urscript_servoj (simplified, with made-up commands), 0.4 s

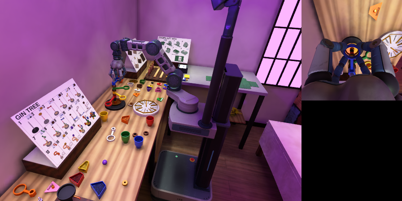R joints 43 -40 32 69 0 79 -138, 640 -137 205, 0 0 -100, -70 71 0, 44, tips 0 -31 156, 31 0 156, 0 32 157, -31 0 156. Torso joints 592. Base. Camera 90 1104 802, 18 -84 -51, -97 -24 4
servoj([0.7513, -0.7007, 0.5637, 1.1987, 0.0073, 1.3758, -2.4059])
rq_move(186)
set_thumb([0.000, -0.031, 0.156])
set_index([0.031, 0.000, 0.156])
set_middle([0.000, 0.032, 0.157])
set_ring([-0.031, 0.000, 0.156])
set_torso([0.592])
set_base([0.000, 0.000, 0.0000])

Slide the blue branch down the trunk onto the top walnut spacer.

servoj([0.7563, -0.7053, 0.5669, 1.2135, 0.0008, 1.3565, -2.3980])
rq_move(208)
set_thumb([0.000, -0.026, 0.154])
set_index([0.023, 0.000, 0.153])
set_middle([0.000, 0.022, 0.152])
set_ring([-0.022, 0.000, 0.153])
set_base([0.000, 0.000, -0.0003])
